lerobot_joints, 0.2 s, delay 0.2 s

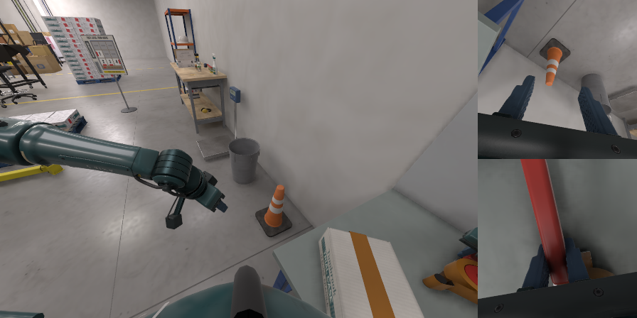R joints 33 67 -47 34 83 -54 -159, 359 -751 23, 14 -22 -97, -86 -52 0, 21. L joints 105 41 -114 128 -111 58 -121, 404 87 217, 33 -24 -91, 57 82 -1, 60. Torso joints 446. Base. Camera 115 4 607, 79 3 -62, 4 -100 0
{"right_j1.pos": 33.0, "right_j2.pos": 67.3, "right_j3.pos": -46.8, "right_j4.pos": 34.2, "right_j5.pos": 83.1, "right_j6.pos": -53.9, "right_j7.pos": -159.2, "right_grip.pos": 19, "left_j1.pos": 105.3, "left_j2.pos": 41.1, "left_j3.pos": -113.9, "left_j4.pos": 128.4, "left_j5.pos": -110.8, "left_j6.pos": 57.7, "left_j7.pos": -120.7, "left_grip.pos": 54, "t1.pos": 446.4, "forward.pos": 0.0, "left.pos": 0.0, "turn_left.pos": 0.0}

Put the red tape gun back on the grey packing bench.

{"right_j1.pos": 32.4, "right_j2.pos": 67.2, "right_j3.pos": -47.2, "right_j4.pos": 34.8, "right_j5.pos": 82.1, "right_j6.pos": -52.0, "right_j7.pos": -157.8, "right_grip.pos": 0, "left_j1.pos": 105.3, "left_j2.pos": 41.1, "left_j3.pos": -113.9, "left_j4.pos": 128.4, "left_j5.pos": -110.8, "left_j6.pos": 57.7, "left_j7.pos": -120.8, "left_grip.pos": 54, "t1.pos": 446.3, "forward.pos": 0.0, "left.pos": -0.1, "turn_left.pos": 0.0}
